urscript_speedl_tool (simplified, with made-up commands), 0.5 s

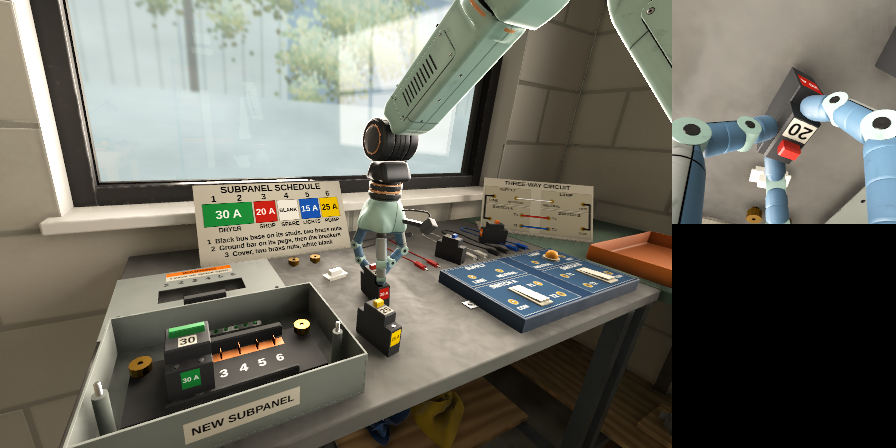R 94 267 550, 0 100 0, -93 0 -37, 32, tips 0 -14 140, 28 7 144, -28 7 144. Base. Camera 330, 1 30 95, 100 -5 0

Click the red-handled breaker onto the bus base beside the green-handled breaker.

speedl(in_tool([0.000, 0.000, -0.017, 0.00, 0.00, 0.00]), a=5)
rq_move(225)
set_thumb([0.000, -0.001, 0.002])
set_index([0.000, 0.000, 0.000])
set_middle([0.000, 0.000, 0.000])
set_base([0.000, 0.000, 0.000])
